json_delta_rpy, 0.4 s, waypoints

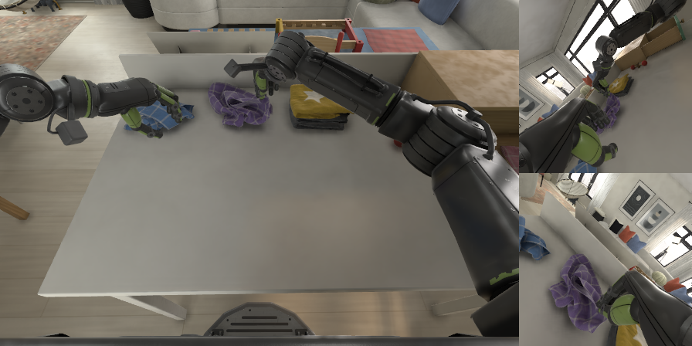R 658 -4 967, 16 4 -99, 96 24 17, 0, tips 14 43 124, 22 49 125, 6 50 125, -13 47 122, -28 49 109. L 480 197 1021, 22 -26 -94, -61 71 -34, 35, tips 15 -22 124, 21 -72 125, 4 -72 126, -12 -72 122, -28 -74 109. Base. Head 0 54. Camera 97 2 1377, 59 0 -81, 0 -100 0

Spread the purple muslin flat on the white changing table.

{"right": {"position": {"x": -16.2, "y": 7.5, "z": 66.9}, "rotation": {"roll": 2.0, "pitch": -7.1, "yaw": 1.3}, "thumb": {"thumb_x": 6.8, "thumb_y": 41.3, "thumb_z": -26.8}, "index": {"index_x": -4.4, "index_y": -25.7, "index_z": -14.6}, "middle": {"middle_x": -1.5, "middle_y": -12.6, "middle_z": -7.0}, "ring": {"ring_x": 0.0, "ring_y": 0.2, "ring_z": 0.1}, "little": {"little_x": 0.1, "little_y": 0.0, "little_z": 0.0}}, "left": {"position": {"x": 0.3, "y": 0.2, "z": -0.6}, "thumb": {"thumb_x": -0.1, "thumb_y": -0.1, "thumb_z": 0.0}, "index": {"index_x": 0.2, "index_y": 0.6, "index_z": -0.3}, "middle": {"middle_x": -0.1, "middle_y": -0.5, "middle_z": -0.9}, "ring": {"ring_x": 0.0, "ring_y": 0.1, "ring_z": 0.0}, "little": {"little_x": 0.0, "little_y": -0.2, "little_z": -0.3}}, "base": {"forward": 0.0, "left": -0.1, "turn_left": 0.0}}
